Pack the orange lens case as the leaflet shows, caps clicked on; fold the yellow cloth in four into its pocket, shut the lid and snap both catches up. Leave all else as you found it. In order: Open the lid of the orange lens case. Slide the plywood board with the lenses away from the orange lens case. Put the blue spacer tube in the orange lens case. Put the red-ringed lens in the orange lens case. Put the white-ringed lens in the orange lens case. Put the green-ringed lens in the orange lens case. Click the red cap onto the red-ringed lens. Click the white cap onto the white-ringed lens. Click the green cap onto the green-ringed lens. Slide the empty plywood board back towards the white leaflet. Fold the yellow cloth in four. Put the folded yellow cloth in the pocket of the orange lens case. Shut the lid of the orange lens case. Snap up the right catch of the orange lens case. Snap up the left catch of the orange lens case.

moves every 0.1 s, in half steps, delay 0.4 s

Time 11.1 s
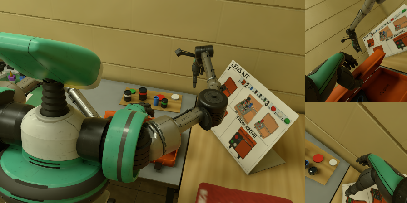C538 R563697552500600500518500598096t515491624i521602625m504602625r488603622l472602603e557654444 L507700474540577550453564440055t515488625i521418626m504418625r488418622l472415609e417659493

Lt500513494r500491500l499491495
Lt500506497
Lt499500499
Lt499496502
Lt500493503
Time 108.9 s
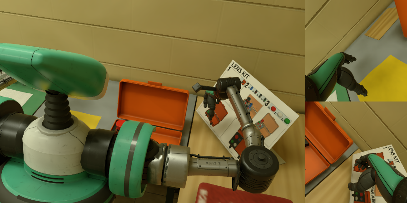C538 R569694490500600501496499600060t515509625i521584625m504584625r488585622l473587609e576655382 L419709537500600499459500409096t515512623i521398625m504394625r487393622l472396602e346680460

hold
hold
hold
hold
hold
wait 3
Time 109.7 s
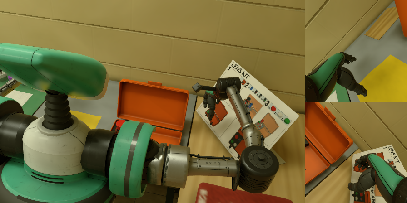C538 R569694490500600501496499600060t515509625i521584625m504584625r488585622l473587609e576655382 L419709537500600499459500409096t515512623i521398625m504394625r487393622l472396602e351690459

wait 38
L497502497
L491506490500502498500e495512487
L485510481499502496500e493520477
L479516474497500495500e489524470
L474518467497500495500e484524461
L467520463e481526453
L459520458498502499500e477524446
L452520454e476520442
L450516452498500500500e475514438
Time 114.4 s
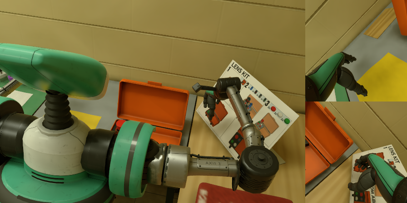C538 R569694490500600501496499600060t515509625i521584625m504584625r488585622l473587609e576655382 L415712532503600498458500409096t515512623i521398625m504394625r487393622l472396602e348695452

L450514452499498502500e475510438
L453512456499500504500e478504443
L455510459497500507500e480500449
L461506464497500507500
L470504470499500506500
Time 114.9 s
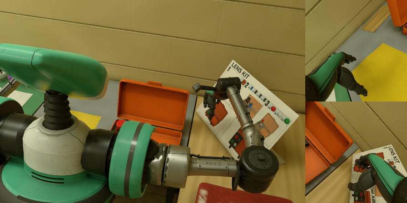C538 R569694490500600501496499600060t515509625i521584625m504584625r488585622l473587609e576655382 L405716522505600497457499410096t515512623i521398625m504394625r487393622l472396602e343699440

L480500478
L489500488499502504500
L495500495
hold
hold
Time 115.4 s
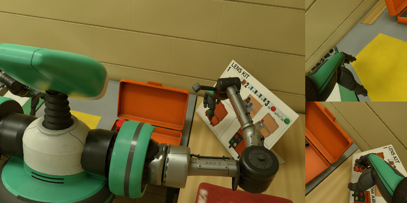C538 R569694490500600501496499600060t515509625i521584625m504584625r488585622l473587609e576655382 L395719512500600497458497409096t515512623i521398625m504394625r487393622l472396602e338699427

hold
hold
R467500489 L500500500t500495501i500502500m500504500r500504500l500502501
R430502482500498500500 L500502500t500492501i500503500m500505500r500508500l500505503
R403502474 L500504500t499492501i500502500m500505500r500505500l500506503
R393502474500498500500 L498506500501498498500t499494500i500501499m500507500r500505500l500506503
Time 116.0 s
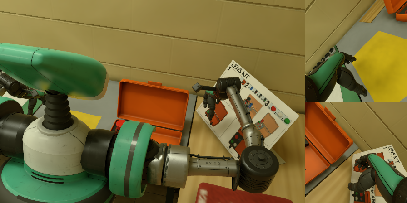C538 R569694490500600501496499600060t515509625i521584625m504584625r488585622l473587609e576655382 L393719510498600497457496410096t515512623i521398625m504394625r487393622l472396602e337699425

R390504477498498500500 L500508500t500495500i500503498m500505500r500505500l500502501
R387506482498496500500 L500510500500500500500t500495500m500507500r500507500l500502501
R387508490 L500512500t500494500i500490497m500505500l501506502
R387508500500500500500 L500514500t500494500m500507500r500506500l501508503
R387510508500502500500 L500514500t500495500m500505500l500508502
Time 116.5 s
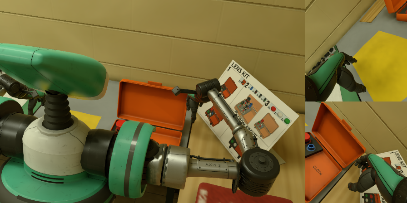C538 R548694485500600501495499600060t515509625i521584625m504584625r488585622l473587609e576655380 L393720510499600497458497409083t515502624i521406628m504402625r488401622l472403606e338699425

R386510515500502500500e494508596 L500516500t500495500m500507500r500507500l500507501
R387512518500502500500e483506609 L500516500t500495500l500505500
R388510520500504500500e470508618 L500518498t500495500m500507500r500507500l500506500
R388512520e462510616 L500516498t500496500
R390512520500502500500e451510614 L500518500t500496500m500505500r500505500l500504500
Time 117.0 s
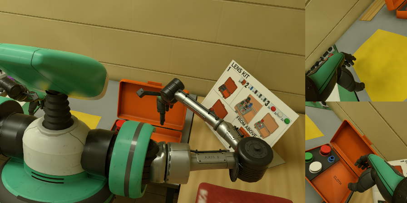C538 R516697484500600500495500600060t515509625i521584625m504584625r488585622l473587609e576658398 L393724510499600497457497410075t515494624i521396625m504412625r488411622l472413609e338700423

R390514520500502500500m500499500e440510611 L500518500t500496500m500505500r500505500
R390518520t500502500i500498500m500498500r500498500l500498500e430512605 L500520500
R390524520500502500500t500508500i500496500e422514597 L500516500t500501500i500503501m499500500r500495500l500496500
R392530521500504500500t500501500i500498500m500498500e415518586 L500514500t500491499i500510502m500502499r500495500l500493500
R396540521t500502500i500499500r500497500l500497500e413522574 L500514498t500499500i500505501m500501500r500502500l500501500
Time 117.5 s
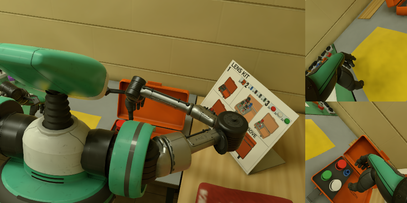C538 R487701489500600499497501600060t515509625i521584625m504584625r488585622l473587609e565660428 L393728510499600497457496410064t515487624i521396625m504420625r488420622l472420609e339702421

R400550520500502500500t500511498i500493499m500495499r500495500l500496500e412524562 L500514498t500499500i500507500r500505500
R404558521498504500500t500501500i500498500m500498500r500498500l500499500e412528552 L502514500i500509499r500505500
R410562521t500503500i500497500m500498500r500497500l500498500e413530541 L500510500i500510499
R422576518499502502500t500497501m500498501e424538528 L500508500i500510499
R438586515499502502500t500499500e436542515 L500506500i500511500
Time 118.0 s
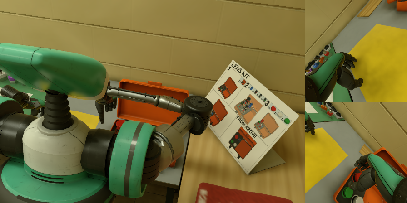C538 R461708494501600499500501600053t515513625i521581625m504582625r488582622l473583609e547663446 L393732510499600497457496410054t515482624i521403626m504423625r488419622l472418609e339702420

R463586511e460540503 L500504500t501485498i500507500m500504499
R488580503e483536496 Lt500499500i500502500m500500501
R502552500 L501502498t500499500i500502500m500500501
R504520499 Lt499507501m500498500
hold
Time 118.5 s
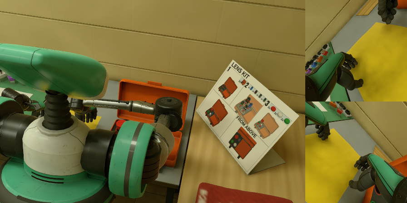C538 R441727499500600496502504600046t515516625i521577625m504578626r488578622l473580609e525672456 L393735510499600497457497410048t515484624i521419625m504423625r488422622l472420609e340703420

Lt500503500
hold
R500500500 L500502500
R500502500
L500502500
hold
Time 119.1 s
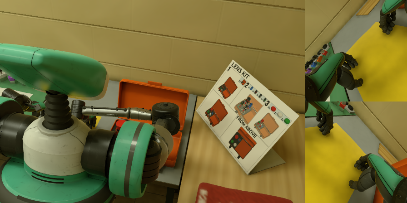C538 R440736499500600497502503600046t515516624i521577625m504577626r488578622l473580609e523677455 L393735510499600497457497410045t515483624i521423625m504423625r488422622l472420609e340703419

hold
hold
R500500500 L500500500
R500502500 L500502500
R500504500
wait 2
Rm500501500 L500502500
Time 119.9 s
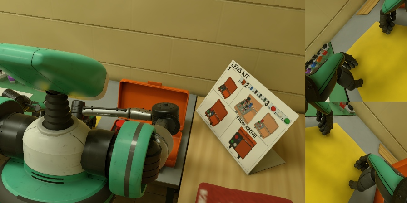C538 R440737499500600497502503600046t515516624i521577625m504577626r488578622l473580609e523677455 L393736510499600497457497410046t515484624i521423625m504423625r488422622l472420609e340703419

L500504500
Li501500500
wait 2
L498504492
R502504500 L495504481i500500501m500499501
L494504473
L495504468
L493504469i500503500m500503500
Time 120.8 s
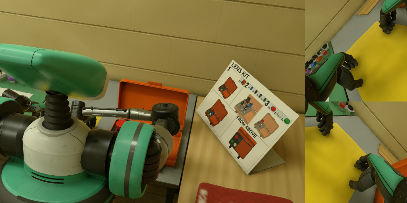C538 R440737499500600497502503600046t515516624i521577625m504577625r488578622l473580609e523677455 L393736510499600497458497410046t515484624i521423625m504423625r488422622l472420609e340703419

Ri501500501m500501501 L493504469
R498504492 L494504475i500500499m500506499
R496504482 Lm500506499
R494504473 Lm500506499
R493504469 L500504498
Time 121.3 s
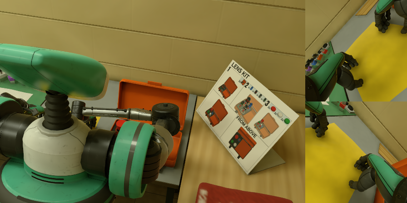C538 R440737499499600497502503600046t515516624i521577625m504577625r488578622l473580609e523677455 L392736505499600498458498409048t515484624i521423626m504418626r488422622l472420609e339703412

R492504467i499499499
R492504467m500495499
R494504473 L498504499m501503500
Ri500501500m500494499
Li500500501
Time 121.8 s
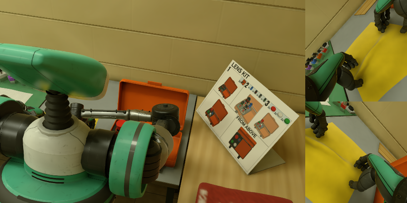C538 R439737495500600498502502600048t515516624i522578626m504581626r488578622l473580609e523678455 L391736502499600498457497410046t515483624i521423625m504423625r488422622l472420609e339703409

Rm500496500
Rm500496500 Lm500502501
Li500499500m500499500
Lm499497500
Rt500501500i500499500m500496500r500499500 Lt500499500i500502500m499501500r500501500l500502500
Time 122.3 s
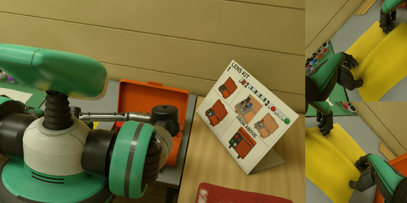C538 R438737490500600497502503600046t515516624i521577625m504578625r488578622l473580609e523679455 L391736502499600498457497410045t515484624i521423625m504424625r488422622l472420609e339703409

Rt500507500i500493500m500493500r500493500l500494500 L500504498t500494500i500508500m500505500r500507500l500508500
R500500498t500505500i500495500m500495500r500495500l500496500 L500500498t500495500i500506500m500505500r500505500l500506500
R500498498t500504500i500495500m500494500r500495500l500496500 Lt500496500i500506500m500505500r500505500l500506500
Rt500504500i500495500m500494500r500495500l500496500 Lt500497500i500500499m500505500r500506500l500505500
Rm500495500r500495500 Lt500497500m500505500l500505500
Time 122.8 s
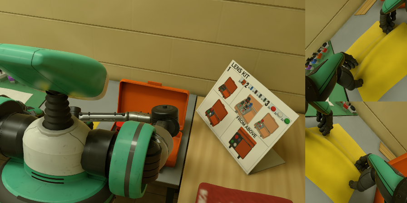C538 R438737490500600497502503600045t515517624i521577625m504576625r488577622l473580609e523679455 L391736502499600498457497410044t515483624i521423626m504425625r488423622l472421609e339703409

Rt500504500i500495500m500494500r500495500l500496500 Lt500497500m500505500r500506500l500505500
Rt500504500i500495500m500494500r500495500l500496500 Lt500496500m500505500r500506500l500505500
Rt500504500i500495500m500494500r500495500l500495500 Lt500496500i500499500m500505500r500506500l500505500
Rt500505500i500495500m500494500r500495500l500495500 Lt500496500m500505500r500506500l500505500
Rt500505500i500495500m500494500r500495500l500495500 Lt500496500m500505500r500506500l501505500
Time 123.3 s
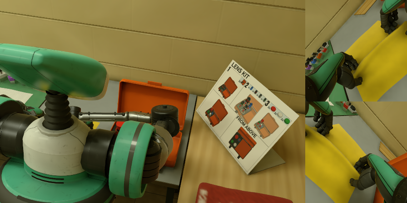C538 R438737490500600497502503600029t515524624i521568625m504568626r488568622l473572609e523679455 L391736501499600497457497410032t515477624i521425625m504434625r488432622l472431609e339703409

Rt500505500i500495500m500494500r500495500l500494500 Lt500496500m500505500r500506500l501505500
Rt500505500i500495500m500494500r500495500l500494500 Lt500496500m500505500r500506500l500505500
Rt500505500i500495500m500494500r500495500l500494500 Lt500496500m500505500r500506500l500505500
Rt500505500i500494500m500494500r500495500l500494500 Lt500496500m500505500r500506500l500505500
Rt500505500i500494500m500494500r500495500l500494500 Lt500496500m500505500r500506499l500505500
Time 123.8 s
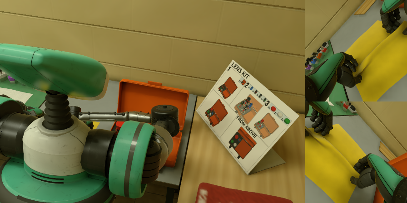C538 R438737490500600497502503600015t515530624i521561625m504559626r488561622l472566609e523679455 L391736501499600497457497410024t515472624i521425625m504440625r488441622l472438609e339703409

Rt500505500i500494500m500495500r500495500l500494500 Lt500496500m500506500r500505499l500505500
Rt500506499i500493498m500496499r500495500l500494500 Lt500496500m500506500l500505500
Rt500507499r500495500l501494500 Lt500495500
Ri500496499m501496498 Lt499495500
Rt502523492i499489496m501493497 Lt499494500
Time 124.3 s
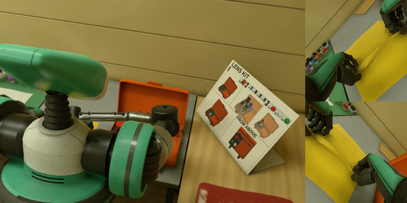C538 R438737490500600497502503600000t515536625i521553626m504550626r488553622l472556610e523679455 L391736501499600497457497410014t515466624i521425625m504448626r488451622l472447609e339703409

Rt504537482i497481491m501489494 Lt499493500
Rt505543475i496476487m501488492 Lt499491499
Ri495476488 Lt500484494i500506500m501506497r500492500l500491500
Rt504542476m498487492 Lt502469486i499514498m501510495l500492500
Lt504460476i499521495m502514492
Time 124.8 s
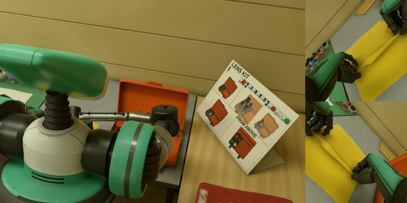C538 R438736490500600497502503600000t516538625i522550626m504547626r488547622l473549610e523679455 L391736501499600497457497410010t516463626i521425625m504451627r488453621l472451609e339703410

Lt503467479
Lt502475483i500516495m501507495r500500501
Lt503480486m500501499l500501500
Lr500501500
hold
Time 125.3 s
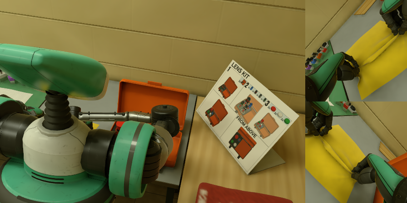C538 R438736490500600497502503600000t516540625i522550626m504547625r488547622l473549610e523679455 L391736501499600497457497410000t518443619i521430625m505461622r488445621l472443609e339703409

R502500501 L500498500
R502478501 L500476502
R501448504 L501448504
R501426504e502464510 L499428504
R503420503e502458510 L499420504
R501418504 L501416504
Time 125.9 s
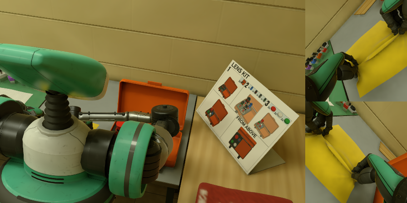C538 R438736490500600497502503600000t516540625i522550626m504546625r488547622l473549610e523679455 L391736501499600497457497410000t518440617i522429625m505463620r488446621l472444609e339703409

R501416504 L500416502
R500416502 L499416502
R500416500 L498416500
R500422498e496460507 L498422500
R500430498 L500430500
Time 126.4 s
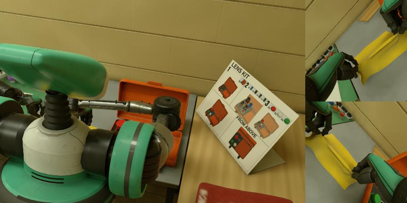C538 R438717491499600497502503600000t516540625i522550626m504546625r488547622l473549610e524669457 L391716502499600497457497410000t518440617i522429625m505463620r488446621l472444609e336698418

R500456500 L500454500
R500482500
hold
hold
hold
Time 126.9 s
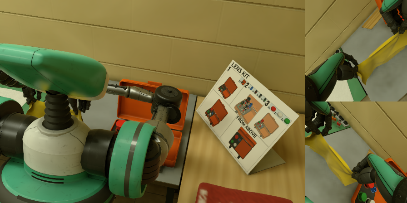C538 R438697491499600497502503600000t516540625i522550626m504546625r488547622l473549610e522661458 L391697502499600497457497410000t518440617i522429625m505463620r488446621l472444609e333691428

hold
hold
hold
hold
hold
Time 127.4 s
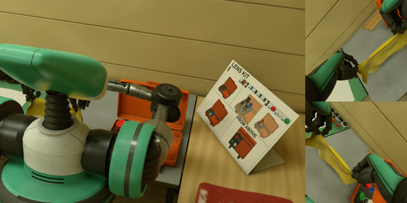C538 R438696491500600497502503600000t516540625i522550626m504546625r488547622l473549610e522661458 L391696502499600497457497410000t518440617i522429625m505463620r488446621l472444609e333691428

hold
hold
Ri496475487
hold
hold
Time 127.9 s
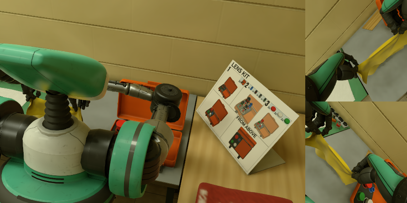C538 R438696491500600497502503600000t516540625i522550626m504546625r488547622l473549610e522661458 L391696502499600497457497410000t518440617i522429625m505463620r488446621l472444609e333691428

hold
hold
hold
hold
hold
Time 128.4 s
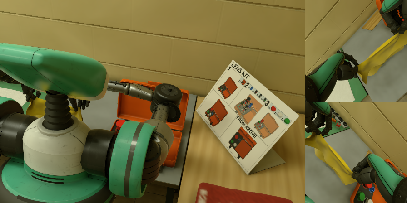C538 R438696491500600497502503600000t516540625i522551626m504546625r488547622l473549610e522661458 L391696502499600497457497410000t518440617i522429625m505463620r488446621l472444609e333691428

hold
R507520519 L505520519
R511542538 L509542539
R514558550 L512556553
R513560554 L513556556
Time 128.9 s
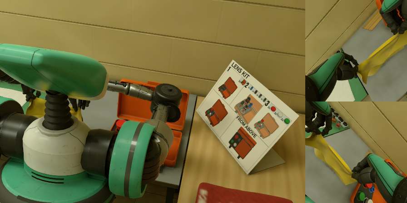C538 R438696491500600497502503600000t516540625i522551626m504546625r488547622l473549610e522661458 L391696502499600497457497410000t518440617i522429625m505463620r488446621l472444609e333691428

R515558556 L513556556
R516556558 L513556556
R516556558e497516497 L514554558
R516556558e493514497 L514554560
R516554560e490516500 L514554560
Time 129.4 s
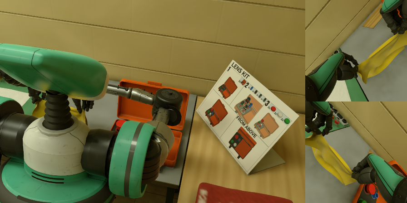C538 R441706501500600496502504600000t516540625i522551626m504546625r488547622l473549610e524665458 L394706512499600496457496410000t518440617i522429625m505463620r488446621l472444609e332688432

R514556560 L516554560
R515554562 L517552562
R517550562 L515548562
R516546558 L514544558
R514540552t505540477i496475487m501490494 L512538553t502482488
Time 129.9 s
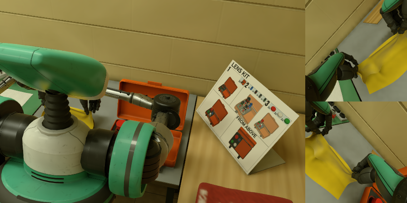C538 R444721516500600496502504600000t516540625i522551626m504546625r488547622l473549610e522670457 L397720527499600496457496410000t518440617i522429625m505463620r488446621l472444609e339692441

R508524533t503528485i498485493m501497496r499505500l499505500 L508522533t500494495i498514497m499493502r500496501l500496500
Rt500504497i499505500m500512501r499513501l498513501 L503508512t498517504i499507499m499479506r500491500l500491500
Rt499485500i499517500m499524503r499521500l499522500 Lt498531507i499502500m499468507r500487500l500487500
Rt499481501i500517500m499521501r500517500l500515500 Lt499531507i500500501m499475505r500489500
Rt499481501i500515499m500513499r501511499 Lt497531504m500483500r500492500l501492500
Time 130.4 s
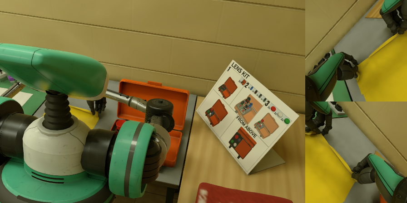C538 R448733531500600496502504600000t516540625i522551626m504547625r488547622l473549610e517675457 L401732542499600496457496410000t518439617i522429625m505463620r488446621l472444609e350699450

Rt500492500i500506499m500503498l501505499 Lt499513501m500495499
Rt500498500i500501499 Lt499505500
Rt500501500i500499500 Lt500499500l500499500
Lt500498500
Rt500497500i500503500m500503500r500503500l500503500 Lt500501500i500498500m500498500r500497500l500497500
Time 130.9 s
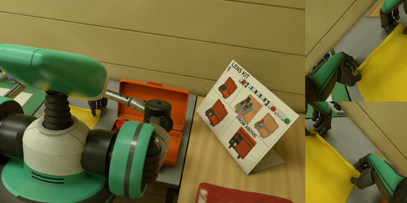C538 R448734533500600497502503600029t515525624i521569626m504569626r487568622l472569610e516676457 L401733544499600497457497410026t516472624i521430626m504432626r488432622l472430609e351699451

Rt500494500i500506500m500506500r500507500l500506500 Lt500506500i500493500m500494500r500493500l500493500
Rt500494500i500506500m500506500l500506500
hold
hold
hold
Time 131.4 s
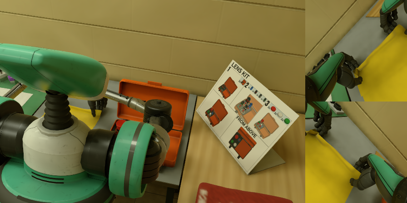C538 R448734533500600497502503600036t515521624i521573625m504573625r488573622l472575609e516676457 L401734544499600497458497410036t515478624i521428626m504428626r488427622l473425609e351699451

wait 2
L500498500
R500496500 L500496500
R500490500 L500490500
R500476500 L500476500
R499462496t500499500e505476505 L500462498m500499500
R496448484 L496448484
R492446467498500499500i500501500m500501500r500501500l500501500 L492444465t500501500r500499500l500499500
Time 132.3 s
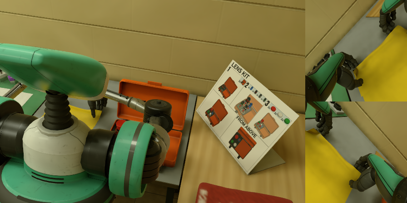C538 R448734533500600497502503600043t515518624i521576625m504576625r488577622l472579609e516676457 L401733544499600497457497410044t515483624i521423626m504424626r488423622l473421609e351699451

R486462440496500499500 L485464438496500501500
R481482418494500499500 L479486421493500504500
R481496418492500500500 L481498420493500504500
R484498434492500500500e510500498 L484500432495500503500
R491500461 L490500459
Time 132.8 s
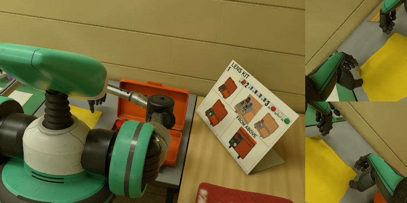C538 R448724530500600496502504600044t515517624i521576625m504577625r488577622l472579609e518671458 L400723540499600497458497410045t515483624i521423626m504423626r488423622l473421609e348696450

L497500486496502501500
L500500500
hold
R500504500 L500504500
R498526499 L500526502
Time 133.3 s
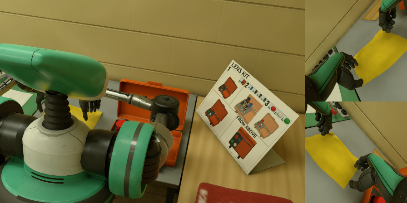C538 R443722512500600492502508600045t515517624i521577625m504577625r488578622l472580609e522671457 L396722523496600494458493410045t515483624i521423626m504423626r487422622l473420609e337691439

R497554497 L503552505
R497568497 L506566507
R498562499 L504560507
R498538499 L503536503
hold
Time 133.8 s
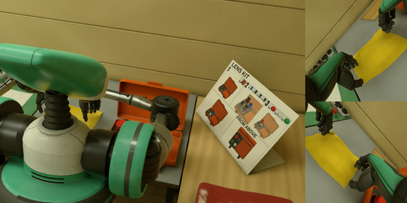C538 R443724512500600491502509600045t515517624i521577625m504577625r488578622l472580609e522672457 L396724523496600492457491410045t515483624i521423626m504423626r487422622l473420609e338692439

R500500498
Li500499500
hold
L500502500
R500502500
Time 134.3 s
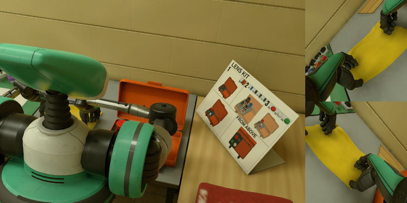C538 R443736512500600491502509600045t515517624i521577625m504577625r488578622l472580609e520678456 L397735525496600492457491410045t515483624i521424626m504423626r487422622l473420609e340696438

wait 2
R500502498 L500502498i500499499
R497502488 L497502486
R494502475 L494502475i500499500m501500500
R492502465 L492502467
R494502465i501499500 L492500465
R494502466 L492500465i500501500
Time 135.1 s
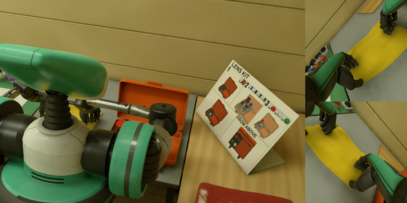C538 R443736511500600492502508600045t515517624i521577625m504577625r488578622l472580609e521678455 L397735524496600493457492410046t515483624i521423625m504423625r487422622l473420609e339695437

R492502467 L492500467
R494502477 L495500479i500502500
hold
Rm500499500 Lm499500499
Ri500499501m500499501
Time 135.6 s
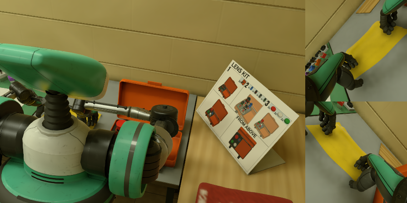C538 R441736503500600492502508600046t515517624i521578625m504578625r488578622l472580609e522679455 L395735516496600493457492410046t515483624i521422625m505423625r487422622l473420609e334691431

R500498500 L500498500m499500500
R496476501500490500500 L501476504500508498500
R492454502500480500500i499499500m500499500 L504452509501520496500
R491454504500472500500i499500499m500500499 L508454519503528495500
R489472505500466502500e513478503 L510474524503534495500
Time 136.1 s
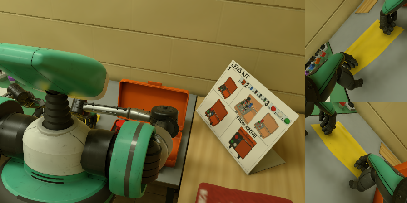C538 R441736502500600492502508600045t515517624i521577626m504577626r488578622l472580609e522680455 L395735514496600492457491410046t515483624i521423625m504423625r487422622l473420609e333691430

R487488507500462502500 L513490530501536496500i500499500
R485492508500462502500 L514494532501536496500
R483492508500462502500 L514496534501536496500
R483492508500462502500 L514496532503536493500
R483494508502462501500 L516494533503536493500
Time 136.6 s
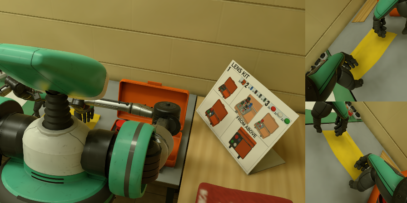C538 R439729502501600492484508598044t515517624i521576625m504577625r488578622l472580609e524675455 L396728518497600494441494419045t515483624i521423625m504423625r488422622l473420609e333688434

R483494506502462501500 L516494533503536495500
R483494508500462502500 L514494534503536495500
R483494508500464502500 L514496532503536495500
R483494506500464502500e493492504 L514496532503536495500
R481496507500462502500e489494505 L516496531503538495500
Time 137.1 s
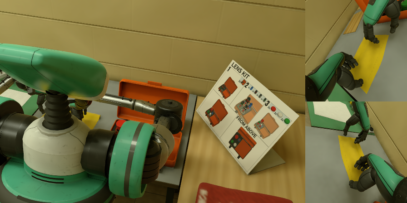C538 R434727504503600494451507587045t515517624i521577625m504577625r488578622l472580609e525674455 L400726526500600496418498443046t515483624i521423625m504423625r488422622l473420609e340692444

R474498510500462502500e477498506 L519496528501538496500
R462502515501462504500e463504509 L520498524501536496500
R449504520500462502500 L525500517503536495500
R440512524502462501500 L531504511503536495500
R438518525502464501500 L540504503503536495500
